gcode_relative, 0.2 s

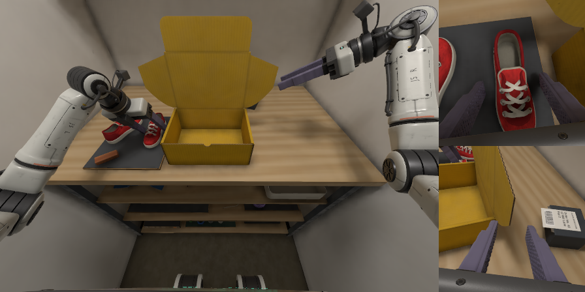R 640 -207 1061, 34 74 -57, 91 -42 0, 45. L 599 269 890, 44 -14 -89, -4 -99 13, 86. Base. Camera 150 1 1264, 69 1 -72, 1 -100 0

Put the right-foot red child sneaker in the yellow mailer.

T2 G91 G1 X1.0 Y-0.2 Z-1.8 A0.0 B-0.4 C0.0 S46.0
